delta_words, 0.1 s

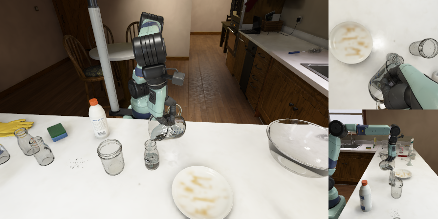R 30 339 488, 59 67 45, -54 74 -40, 0, tips 26 67 103, 19 78 126, 3 67 127, -12 68 121, -28 76 108. Camera 554, -1 55 84, 100 3 0

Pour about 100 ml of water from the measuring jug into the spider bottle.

R left 2 up 2 near 1 tipaway 0t499513485i502490500m501487495r500497499l500499500
